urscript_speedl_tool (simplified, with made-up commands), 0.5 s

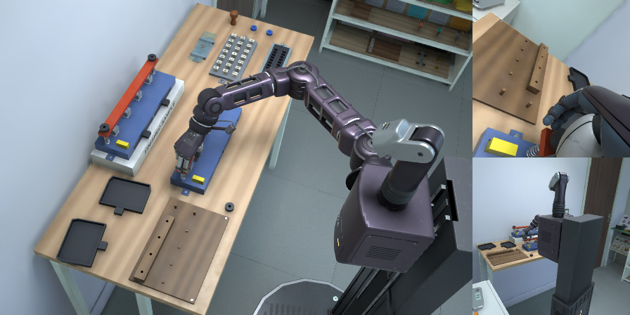R -34 1186 838, 0 100 0, -61 0 -79, 37, tips 12 15 105, 20 63 105, 7 66 106, -8 34 55, -18 32 50. Base. Camera 1284, 7 80 59, 100 -8 0

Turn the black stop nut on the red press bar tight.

speedl(in_tool([-0.070, -0.012, 0.000, 0.00, 0.00, 0.00]), a=5)
rq_move(139)
set_thumb([0.000, 0.000, 0.000])
set_index([0.000, 0.000, 0.000])
set_middle([-0.003, -0.015, -0.001])
set_ring([0.000, 0.000, 0.000])
set_little([0.000, 0.000, 0.000])
set_base([0.001, 0.001, 0.002])
